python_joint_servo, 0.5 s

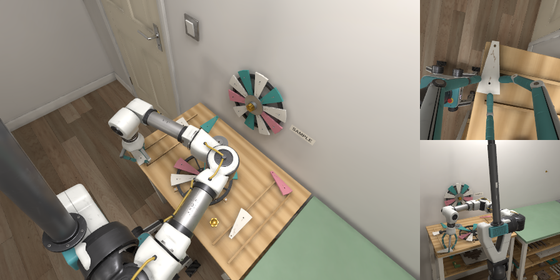R joints 104 -7 -85 99 -92 89 -54, 339 244 16, 1 13 -99, 94 -34 -3, 42, tips 0 -29 199, 23 15 199, -23 13 198. Torso joints 184. Camera 223 -313 867, 40 39 -83, 71 -71 1
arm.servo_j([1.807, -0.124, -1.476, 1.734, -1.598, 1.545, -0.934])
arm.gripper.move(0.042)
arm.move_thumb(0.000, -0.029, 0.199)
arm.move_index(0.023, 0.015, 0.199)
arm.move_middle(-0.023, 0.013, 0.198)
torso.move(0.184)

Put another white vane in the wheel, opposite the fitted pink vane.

arm.servo_j([1.813, -0.124, -1.470, 1.733, -1.592, 1.550, -0.935])
arm.gripper.move(0.022)
arm.move_thumb(0.000, 0.009, 0.184)
arm.move_index(-0.024, -0.014, 0.175)
arm.move_middle(0.022, -0.013, 0.176)
